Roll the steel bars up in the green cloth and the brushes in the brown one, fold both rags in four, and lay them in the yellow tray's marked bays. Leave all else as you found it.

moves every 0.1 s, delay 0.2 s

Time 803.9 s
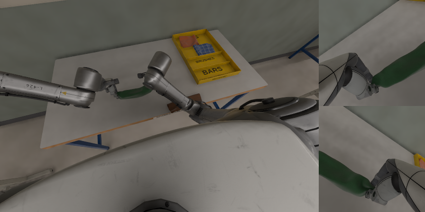C564 R488633347499598478473521594000t517539634i519553635m507548568r488546560e556633301 L437633332512598482528479406000t516463635i519447635m507451568r489453560e368533286

Rt506543477 Lt506456477 B501495500
Rt506543477 Lt506456477 B500495500
Rt506543477 Lt506456477 B500495500
Rt506543477 Lt506456477 B500495500
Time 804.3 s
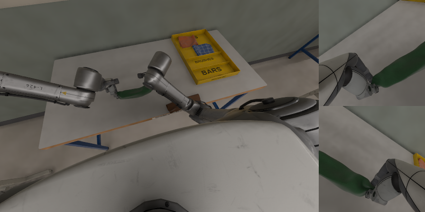C564 R488633347499598478473521594000t517539634i519553635m507548568r488546560e556633301 L437633332513598482528479406000t516463635i519447635m507451568r489453560e368533285

Rt506543477 Lt506456477 B501495500
Rt506543477 Lt506456477 B501494500
Rt506543477 Lt506456477 B500494500
Rt506543477 Lt506456477 B500494500
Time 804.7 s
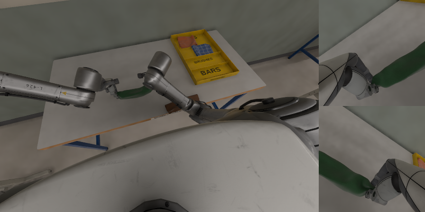C564 R488633347499598478473520594000t517539634i519553635m507548568r488546560e556633302 L437633332512598482528479406000t516463635i519447635m507451568r489453560e368533286

Rt506543477 Lt506456477 B501495500
Rt506543477 Lt506456477 B501495500
Rt506543477 Lt506456477 B500494500
Rt506543477 Lt506456477 B500494500
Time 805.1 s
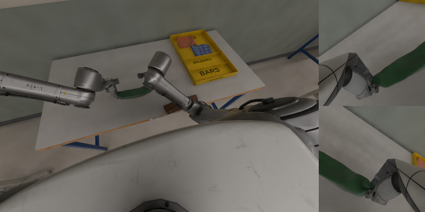C564 R488633347499598478473520594000t517539634i519553635m507548568r488546560e556633302 L437633332512598482528479406000t516463635i519447635m507451568r489453560e368533286

Rt506543477 L501498499t506456477 B501495500
Rt506543477 Lt506456477 B501495500
Rt506543477 Lt506456477 B500495500
Rt506543477 Lt506456477 B500495500
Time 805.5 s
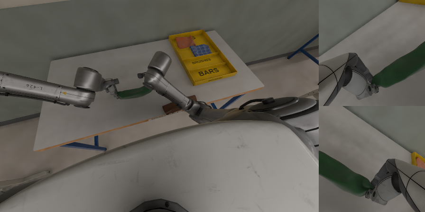C564 R488633347499598478473520594000t517539634i519553635m507548568r488546560e556633302 L437633332512598482528479406000t516463635i519447635m507451568r489453560e368533286

Rt506543477 Lt506456477 B501495500
Rt506543477 Lt506456477 B501495500
Rt506543477 Lt506456477 B500496500
Rt506543477 Lt506456477 B500496500
